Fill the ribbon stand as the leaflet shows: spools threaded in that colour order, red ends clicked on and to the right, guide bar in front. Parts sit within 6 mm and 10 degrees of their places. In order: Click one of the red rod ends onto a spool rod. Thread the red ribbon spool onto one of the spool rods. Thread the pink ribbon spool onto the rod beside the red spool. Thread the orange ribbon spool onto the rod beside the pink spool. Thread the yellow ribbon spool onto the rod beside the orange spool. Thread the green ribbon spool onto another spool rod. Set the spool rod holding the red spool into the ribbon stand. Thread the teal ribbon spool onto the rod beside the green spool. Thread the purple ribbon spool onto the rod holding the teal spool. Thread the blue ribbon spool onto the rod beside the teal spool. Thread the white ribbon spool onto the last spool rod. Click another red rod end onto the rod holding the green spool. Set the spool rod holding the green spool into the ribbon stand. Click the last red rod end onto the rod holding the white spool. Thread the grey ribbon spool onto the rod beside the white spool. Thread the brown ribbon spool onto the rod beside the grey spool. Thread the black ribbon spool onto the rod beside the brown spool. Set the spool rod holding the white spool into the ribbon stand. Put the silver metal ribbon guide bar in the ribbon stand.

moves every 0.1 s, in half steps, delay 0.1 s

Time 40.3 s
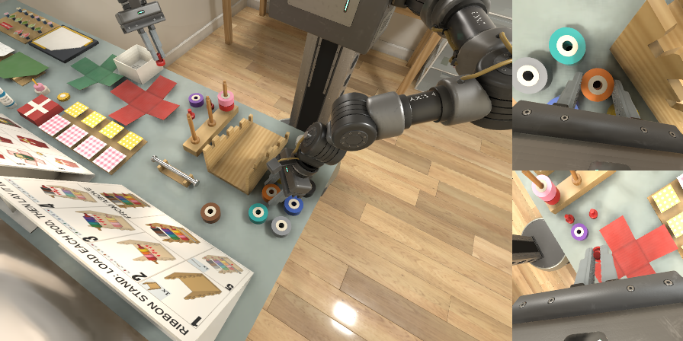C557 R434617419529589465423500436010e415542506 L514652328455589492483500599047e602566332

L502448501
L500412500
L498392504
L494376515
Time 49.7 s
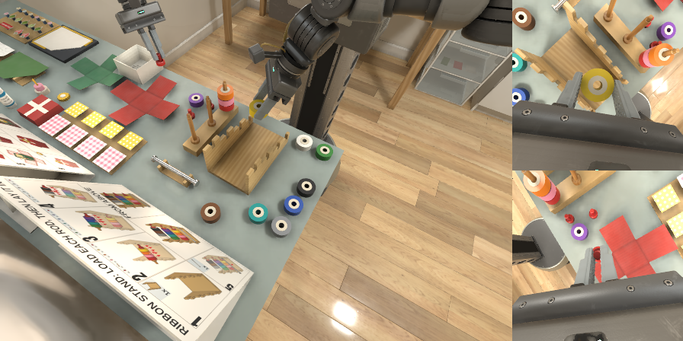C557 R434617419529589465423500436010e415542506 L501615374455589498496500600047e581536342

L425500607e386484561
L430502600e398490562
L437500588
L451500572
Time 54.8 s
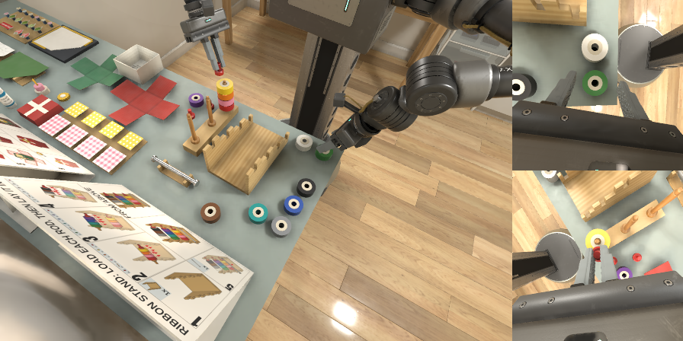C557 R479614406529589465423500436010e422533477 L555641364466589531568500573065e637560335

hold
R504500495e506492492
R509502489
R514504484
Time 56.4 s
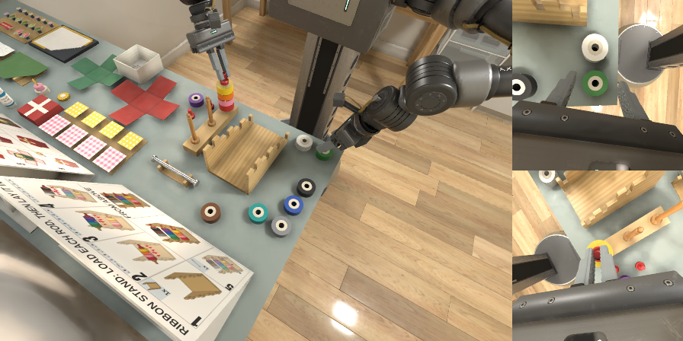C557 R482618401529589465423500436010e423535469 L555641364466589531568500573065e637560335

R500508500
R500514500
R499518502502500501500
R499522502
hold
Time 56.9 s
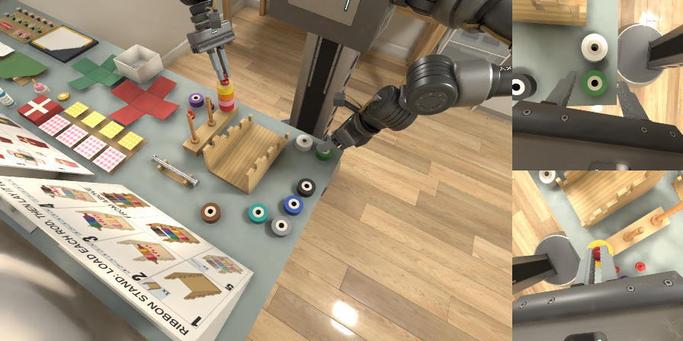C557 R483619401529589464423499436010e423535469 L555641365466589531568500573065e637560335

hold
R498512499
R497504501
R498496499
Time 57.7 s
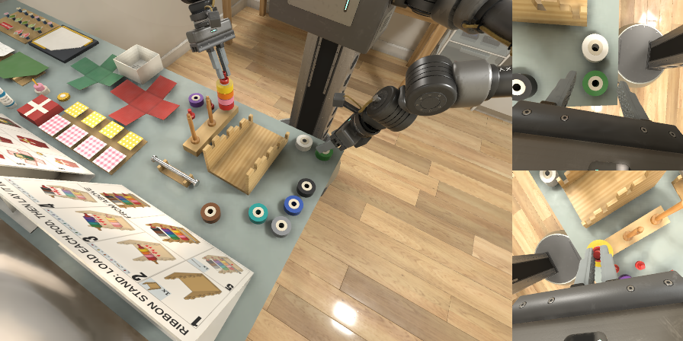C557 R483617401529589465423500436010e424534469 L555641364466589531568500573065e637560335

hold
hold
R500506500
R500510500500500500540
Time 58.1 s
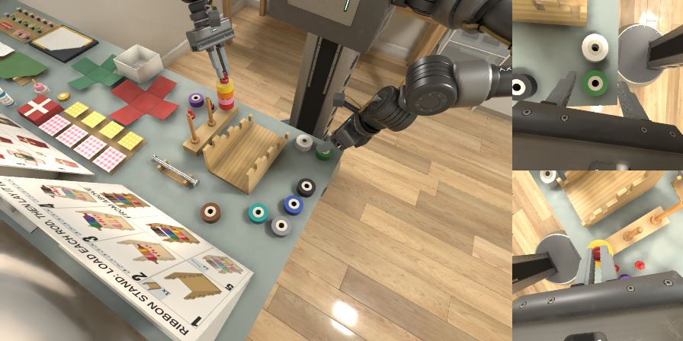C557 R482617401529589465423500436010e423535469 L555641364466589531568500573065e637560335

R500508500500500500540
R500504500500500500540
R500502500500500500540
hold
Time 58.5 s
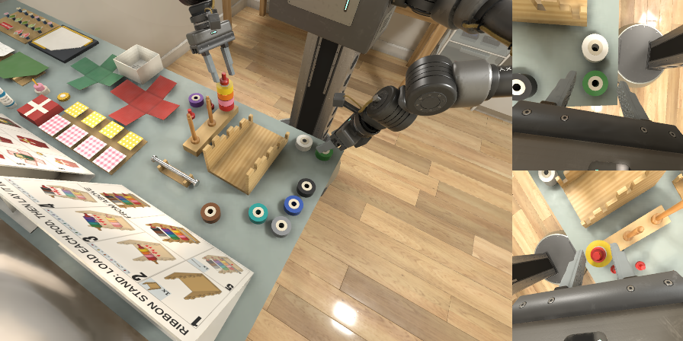C557 R482619401529589465423500436055e423535469 L555641364466589531568500573065e637560335

hold
R500500500498500499500 L500502500
R500506500490500493500 L500516500
R502516501480500485500e471546542 L500530500
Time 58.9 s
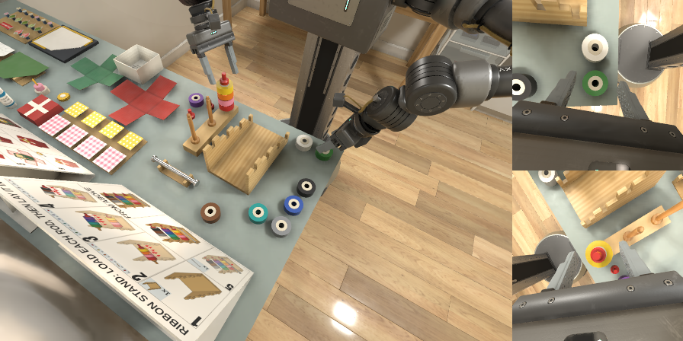C557 R482619401529589464423500436066e423536469 L555642364466589531568500573065e637560335

R502528501470500474500 L500542500
R501534498462500468500 L497544501
R501536498455500463500 L499538502
R501536498453500462500 L500526500500500500472
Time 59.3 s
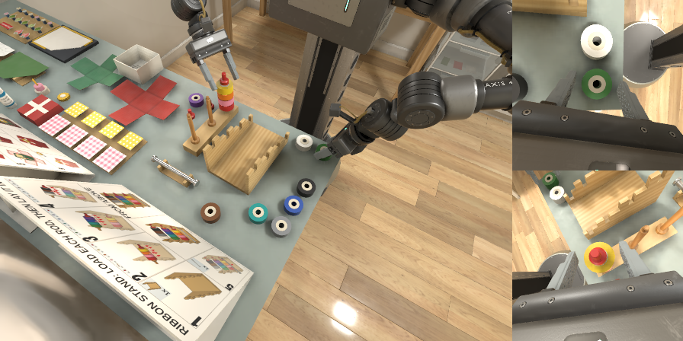C557 R483625401547568444423500436066e413558486 L555651364466589531568500573065e635566334

R501536498453500462500 L502514501
R501534498453500462500e501618568
R498530499458502466500e508596547
R498524499465502471500
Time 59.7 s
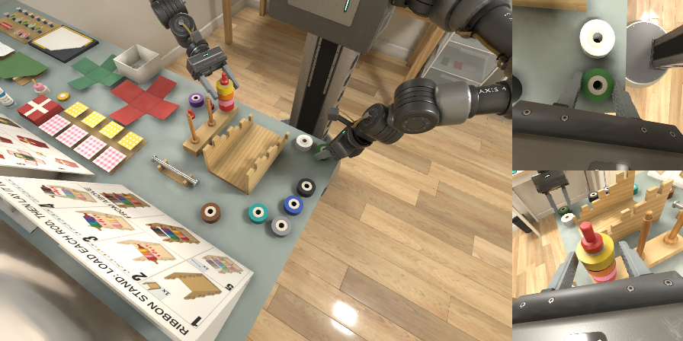C557 R483632400560535428423500436066e412581500 L555652364466589531568500573047e635567334

R500520500474500480500
R500514500480500485472
hold
R502502501
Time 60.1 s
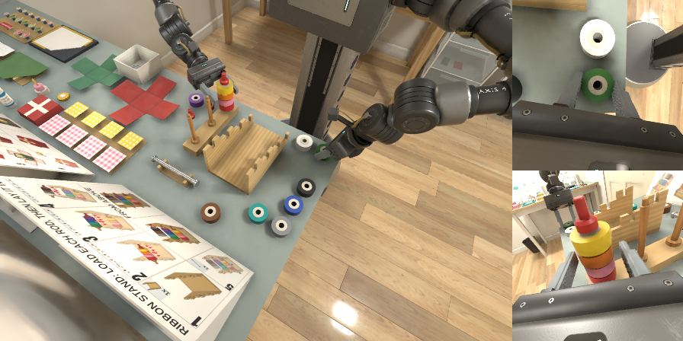C557 R483635400563518424423500436059e414590502 L555652364466589531568500573047e635567334

hold
hold
hold
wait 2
R500478500 L500480500
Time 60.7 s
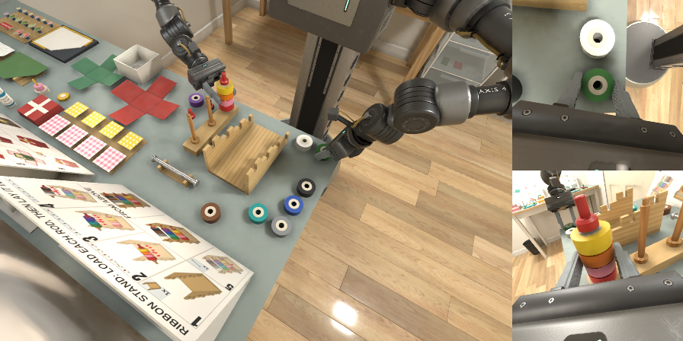C557 R483635400562518424423500437048e414590502 L555652364466589531568500573047e635567334

R500456500 L497456497498496499500
R502442495506502496500 L491430485497482497500e505450504
R508450492517504490500 L483416473498466495500
R514464484537510479500 L477418464498454495500
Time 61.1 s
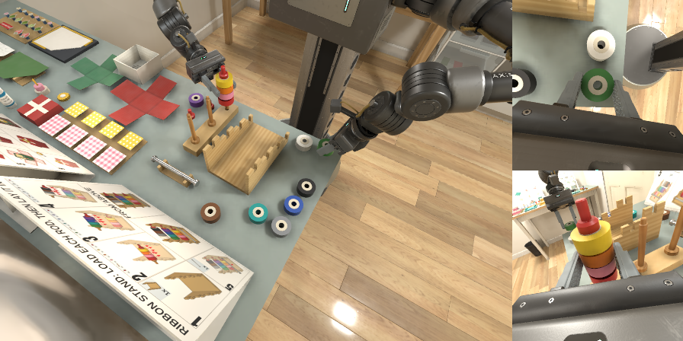C557 R484626400562520424422506438048e413585503 L554640361465590526559500581047e636559335

R517478477554516471500e494452460 L473430457498446495500
R522488470565524467500 L470440454497442497500
R524494469570530465500 L471446452498442499500
R524498469572536466500 L474452456499444502500
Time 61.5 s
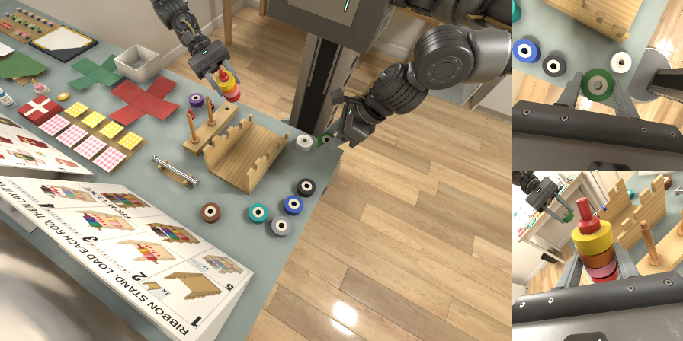C557 R488623394557539428420546462048e412576492 L548627352460591510523500597047e635550336

R524500471570540465500 L476454461500450504500
R522502470568544469500e520430406 L478462466499456506500e496486500
R523504468566548470500e528424401 L482468470499464506500e489476504
R523504468563552471500e538424399 L489478480498474504500
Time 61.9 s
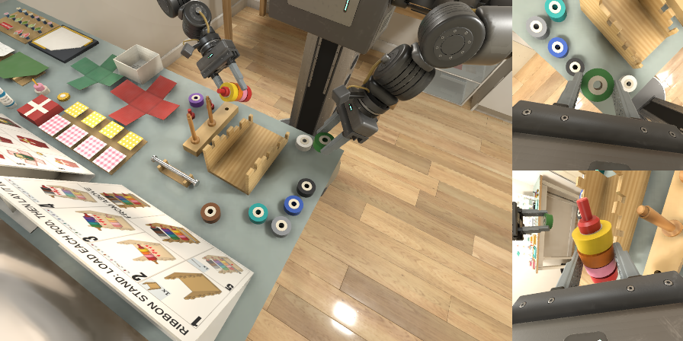C557 R492623388548560436430570513048e416563474 L543619345456590496492500600047e633546336

R524506471562558473500 L493482486499482502500
R521506472559562476500 L496492494
R524506471555564478500
R524508469552566481500
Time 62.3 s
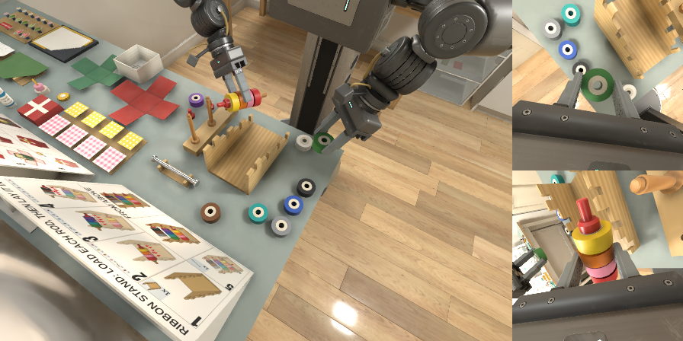C557 R497625382535577447460563566048e426550454 L542617343456589492484500599047e632544337

R524510469550568485500
R522512470548572486500e584458414
R522514470544576489500
R522520470538576493500
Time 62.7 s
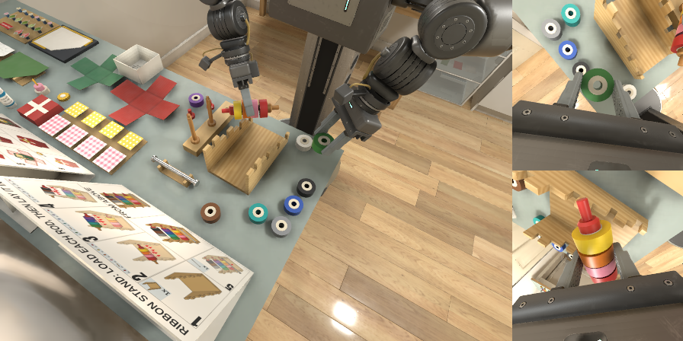C557 R502628376521590462506538592048e442542437 L542617343456589493484500599047e632544337

R524524471534572497500
R519532476527562499500
R514536478520550500500
R506536485513532501500
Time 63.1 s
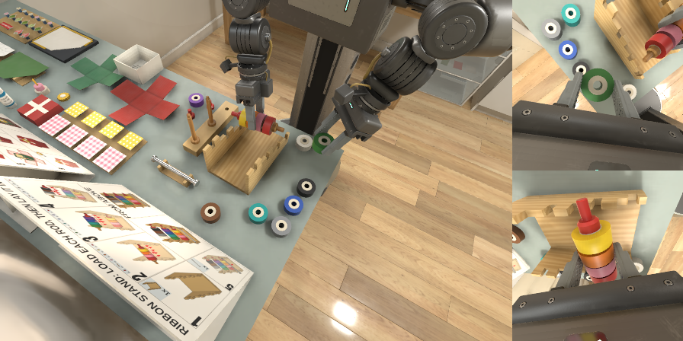C557 R506634370508596474547519586048e457544424 L542617343456589493484500599047e632544337

R504532491506516501500
R501520498
hold
hold
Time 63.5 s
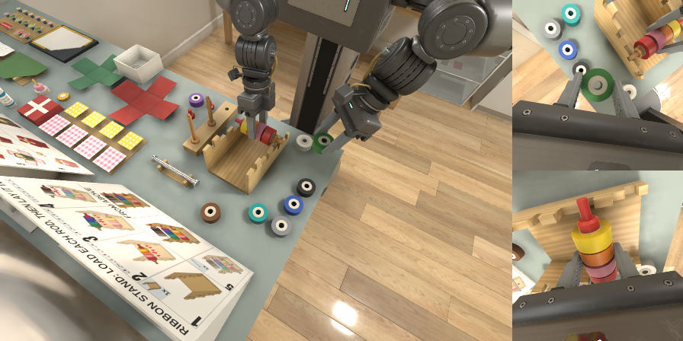C557 R506638369506597477553517583048e460547422 L542617343456589493484500599047e632544337

hold
hold
R500504500e503498499
R499508502e503500499
R499516502e501506498
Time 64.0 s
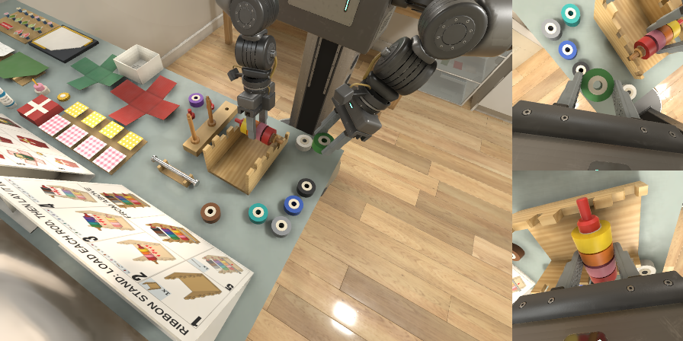C557 R506639369506597477553517583048e460547422 L542617343456589493484500599047e632544337

R499520502
R499524502
R499524502
R500522500
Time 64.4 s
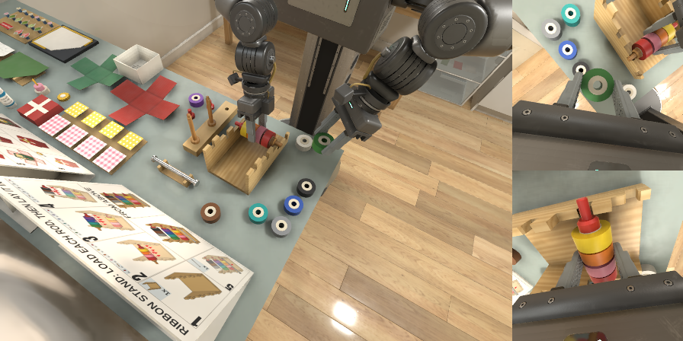C557 R506643369506597477553517583048e460550421 L542617343456589493484500599047e632544337

R500516500
R500508500
hold
hold
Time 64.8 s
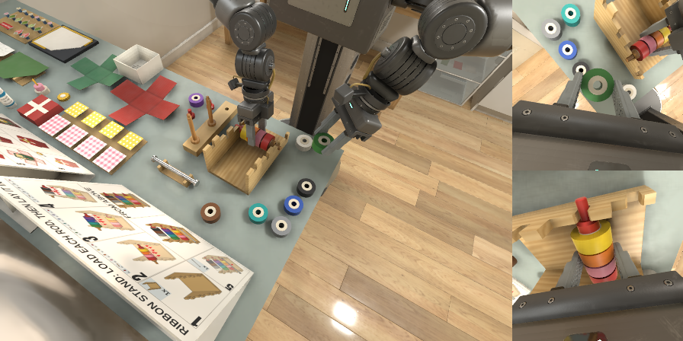C557 R506646369506597477553517583048e460552421 L542617343456589493484500599047e632544337

R499502502500500500510
hold
hold
R500500500
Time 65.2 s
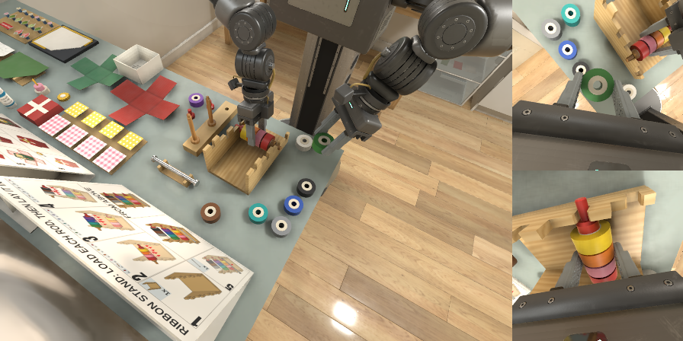C557 R506646369506597476553517583058e459552421 L542617343456589493484500599047e632544337

hold
R499482502
R498460505
R487430514498490504500
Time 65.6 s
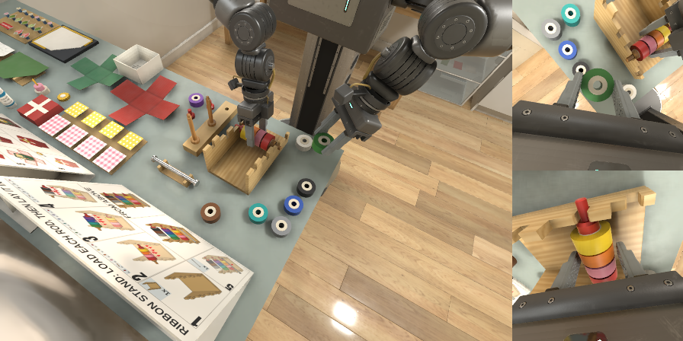C557 R506644370506597477553517583058e459550422 L542617343456589493484500599047e632544337

R473408527497478507500
R451410542494462513500e458420556 L487500510
R432428551490446518508e444426572 L468498523
R419452554491436520500 L444498539
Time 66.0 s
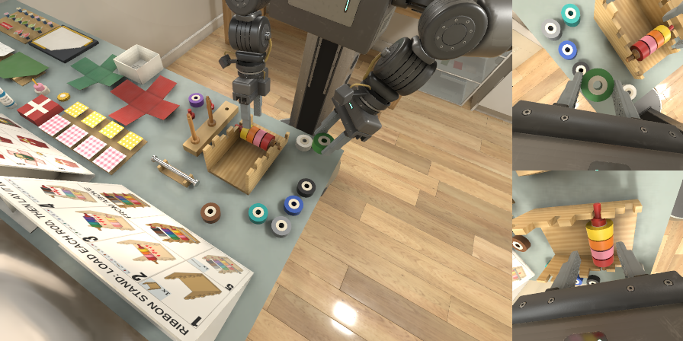C557 R501629374504597475539522589058e454538428 L542617344455589493484500599047e631544336

R416466553490434522500 L422498553
R416476553491434525500 L406498564
R420484552491436525500 L400496568e374476508
R421488550493436525500 L399496571e369476519
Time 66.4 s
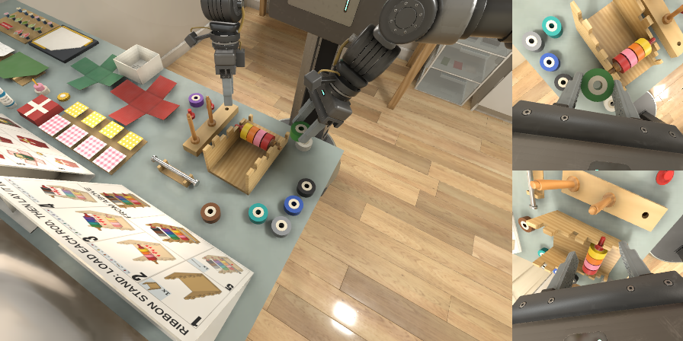C557 R482621386502595469486531594066e438529448 L525617355456589493484500599047e606539336

R421490550492436527500 L399496571499500502500e370480528
R419494550492436527500 L398496573e375486535
R418494551492436529500 L396496572e378488545
R418496551493436530500 L400498569e386492550
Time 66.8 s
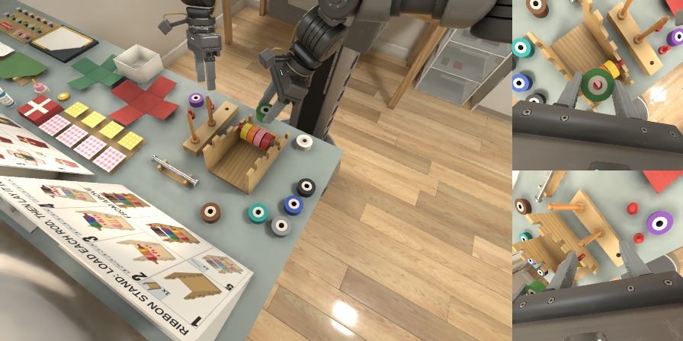C557 R466619397500593464441529575066e427530466 L504616369456589492484500599047e580536343

R421494550493436530500 L406496564e399496552
R424494548495440531500 L421496555e418498547
R425494546495442531500 L434496545e434500541
R434494541496448529500 L450498535e451500533
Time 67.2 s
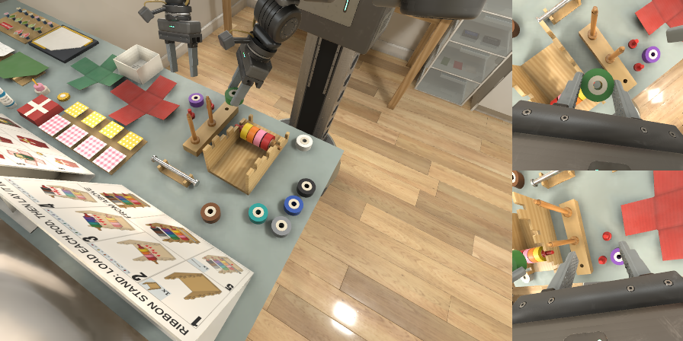C557 R450618407497591459410516541066e420533486 L486616382456589492484500599047e561535353

R445496535497456523500 L465498524
R461498524496468518500 L481498513
R471498516498478514500
R485498509499486508500
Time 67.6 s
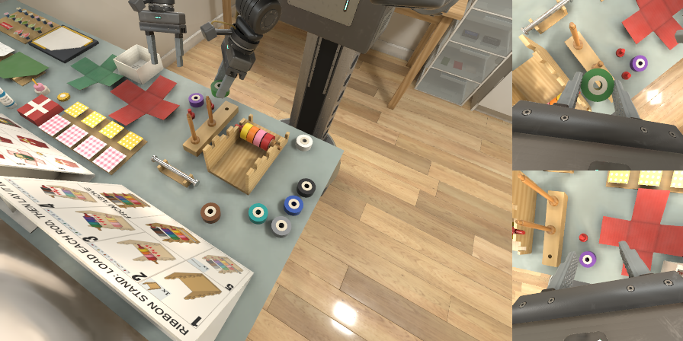C557 R440617413496589455401503515066e417536496 L479615386455589492484500599047e557535357

R494498504 L503500499
hold
hold
hold
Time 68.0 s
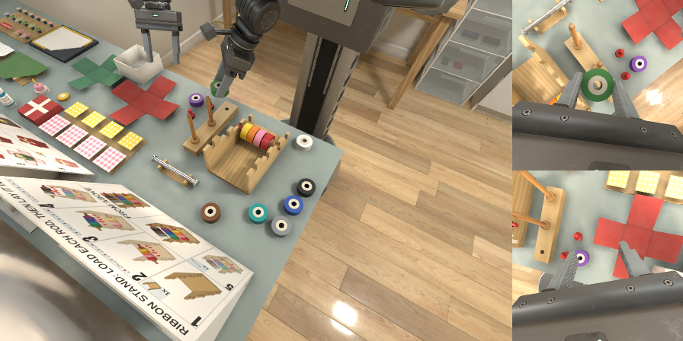C557 R438617414496589455400500509066e416537499 L479615386455589492484500599047e557535357

L490500498
L479502497
L469504495
L463504495
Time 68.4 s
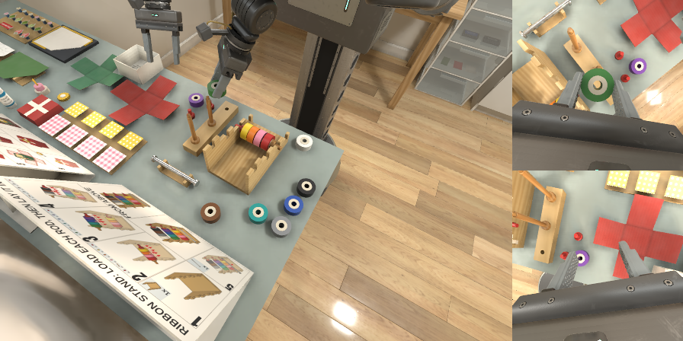C557 R438617414496589455400500509066e416537499 L476616386455589492484500599047e554536358

L467504496
L477504497
L490508498
L496514498
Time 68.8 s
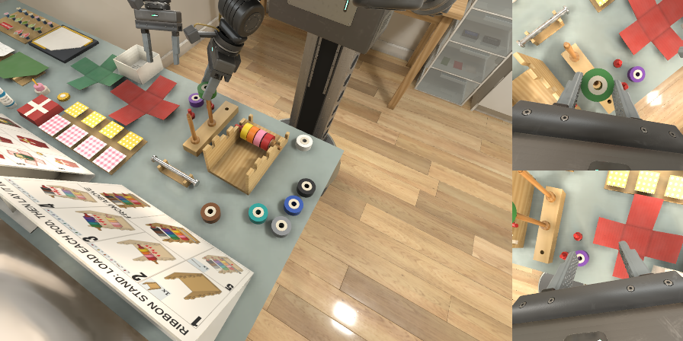C557 R438617414496589455400500509066e417537499 L470617385455589492484500599047e551538360

L500524500
L500532500
L500542500
L502552501
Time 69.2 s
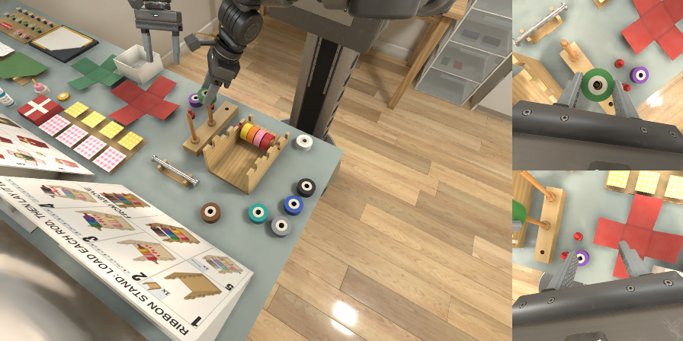C557 R438617414496589455400500509066e417537499 L470624385455589492484500599047e550542359

L502560501
L500564500
L500564500
L500558500
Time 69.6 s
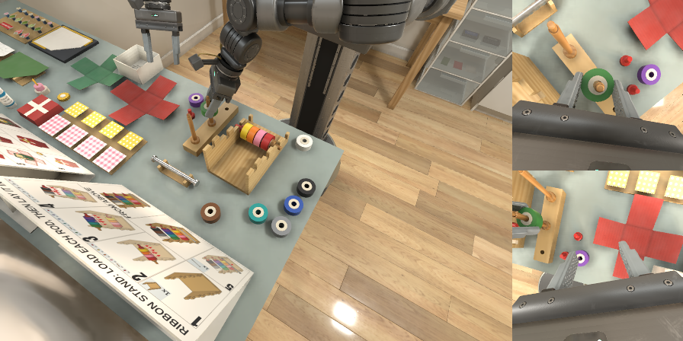C557 R438617414496589455400500509066e416537499 L470636385456589492484500599047e548552358

L500544500
L502530501
L502516501
hold
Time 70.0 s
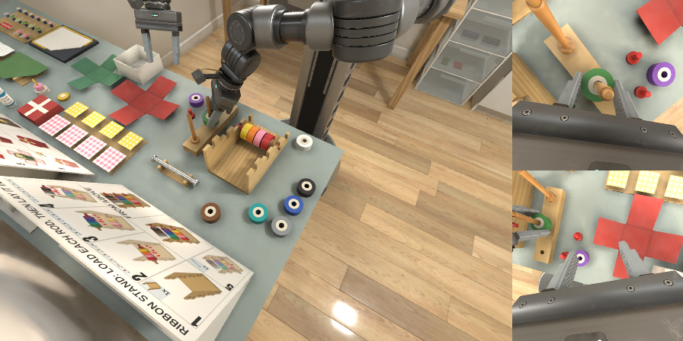C557 R438617414496589455400500509066e416537499 L470643385455589492484500599047e547557358

hold
L500500500500500500519
hold
hold
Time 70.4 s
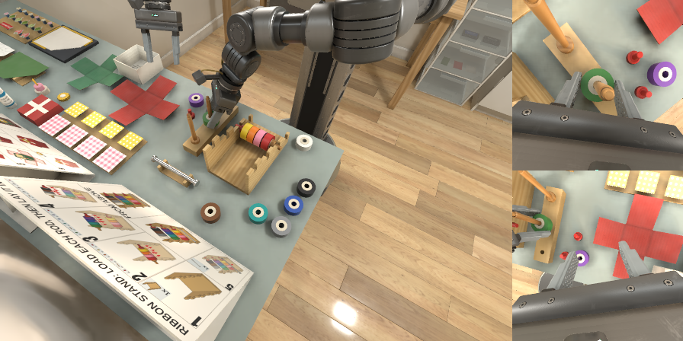C557 R438617414496589455400500509066e416537499 L470643385455589492484500599065e547557358

hold
R503502499502498501500 L502496501
R515518500502488501500 L502476501e504476502
R530540500502476501500 L501452498e508458501
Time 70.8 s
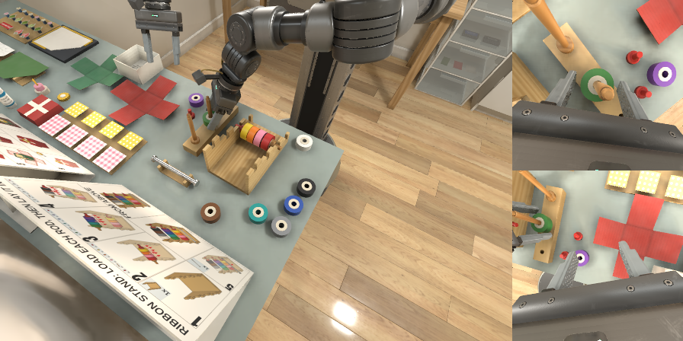C557 R439618414497589455400500506066e416538498 L470642385455589492484500599066e548555358

R548566501503460499500 L499420497e512440503
R561582501503450499500 L502400495e519430502
R561582501500450500500 L514398473e534430493
R553570499498456499500 L527418449e552444477
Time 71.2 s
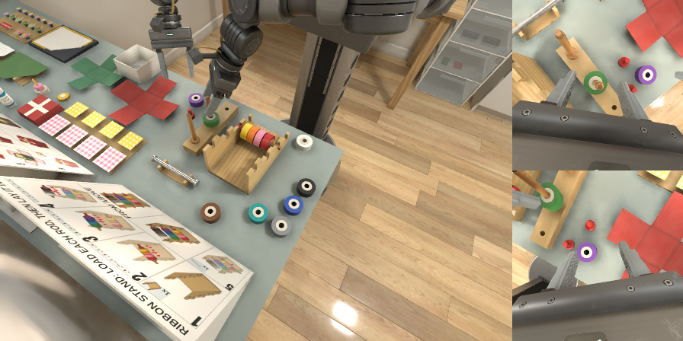C557 R448631414509590457402500480066e415544495 L471626384455589492484500599066e550546358

R539550500496466498500 L541448417
R529536499496476498500 L550474395
R515518500 L557498385
L558508383
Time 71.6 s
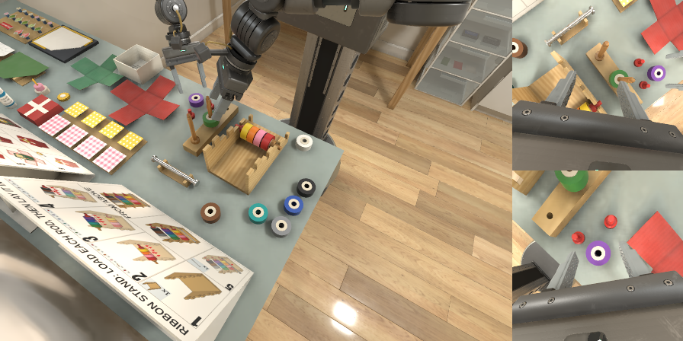C557 R455641414518589459409500459066e413553491 L481617364455589492484500599066e567539348

L557514385
L557514385
L558514383
L557514385e568510475
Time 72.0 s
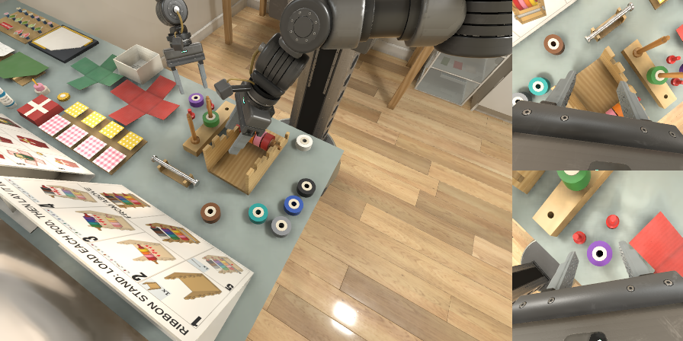C557 R456641414519589458409500459066e413553491 L492620340455589492484500599066e583543339

L556518387
L554524393
L547542409
L535560430
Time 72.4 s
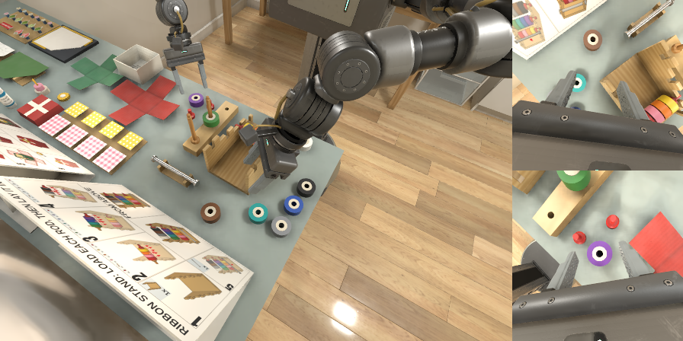C557 R456641414518589458409500459066e413553491 L503625319455589493484500599066e594547336

L520572461
L506570485500498500500
L501556498
L499538502
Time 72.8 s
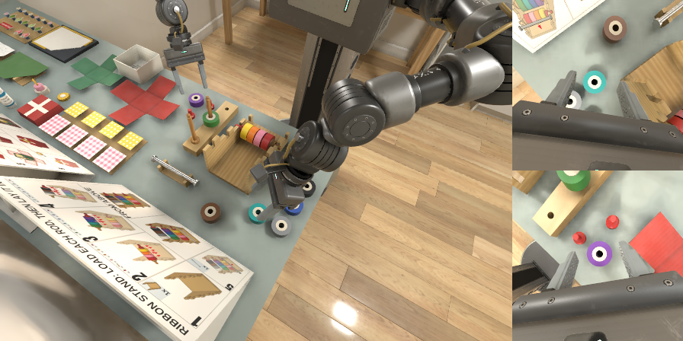C557 R456641414519589458409500459066e413553491 L506639314455589493483500599066e594556334

L499518502
L500508500
hold
hold
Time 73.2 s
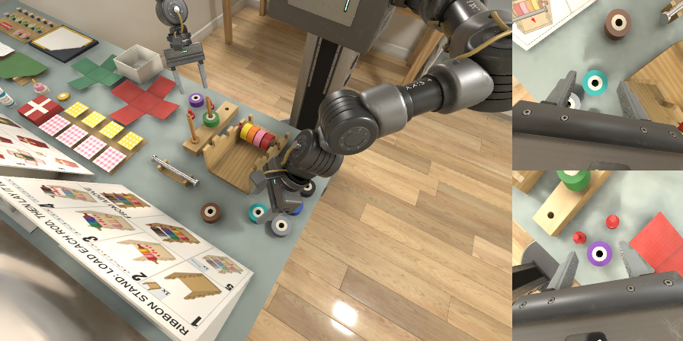C557 R456641414519589458409500459066e413553491 L506641314455589492483500599066e594558334

hold
R502516501 L500514500
R502532501e499514488 L500530500
R499544502e499524488 L500544500
R500544500e496534494 L500544500
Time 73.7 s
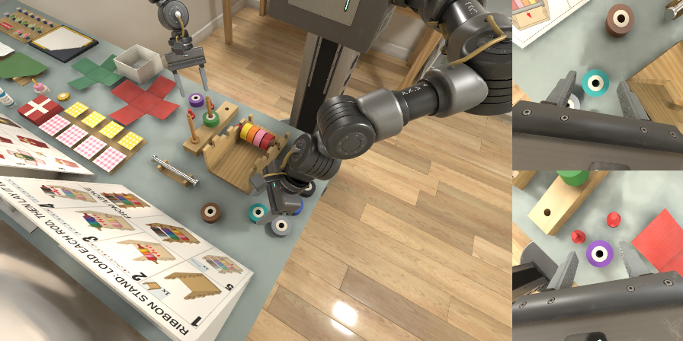C557 R456646414519589458409500459066e413555489 L506646314455589492483500599066e593561334

R499540502e496540498 L502540501
R500526500500500500500e497532503 L499526502
R501514503e498520504 L499514502
hold
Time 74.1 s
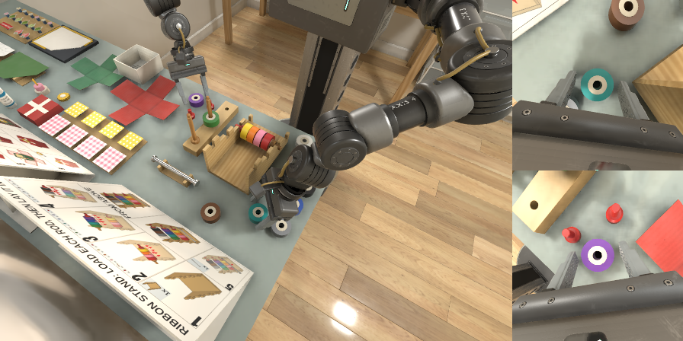C557 R456653414519589459409500459066e412562489 L506653314455589492483500599066e592565334

hold
R500498500500500500472 L502500501500500500472
R500500500
L500500500
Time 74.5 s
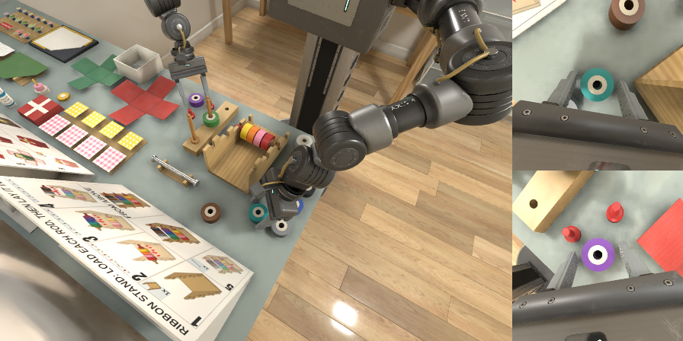C557 R456652414519589459409500459061e412562489 L506653314455589492483500599049e592565334

hold
hold
hold
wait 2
R500476500 L500476500
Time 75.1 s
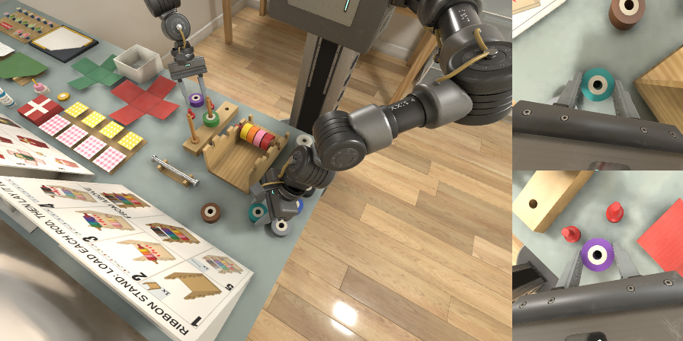C557 R456653414519589459409500459048e412562489 L506653314455589492483500599047e592565334

R496450500500504500500 L500450500
R484418502502516501500 L498416504
R473398508504528502500 L497394512
R457394507502542501500e510426531 L489380526e504420511
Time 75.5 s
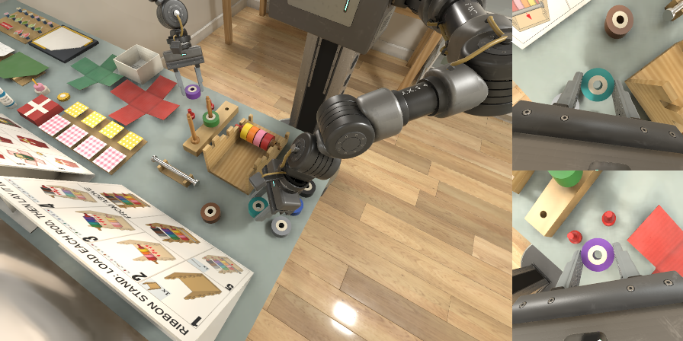C557 R453638415514590458405500468048e413553493 L505638314455589492483500599047e594556334

R448402508502550501500 L480382541
R450418509500550500500 L467396566
R457436507500542500500 L458416584
R470456504497530501500 L451444601
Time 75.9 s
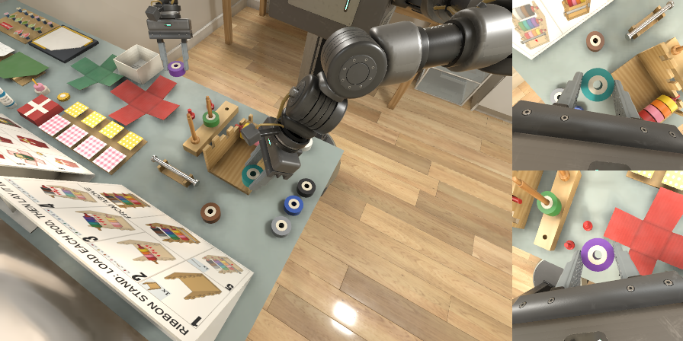C557 R444622416501590456400500497048e415543498 L501619324455589492483500599047e593545336

R479470502497520501500 L445464609
R488484501 L443486615
R496494500500504500500 L443498615e426484533
L442508617e422488538
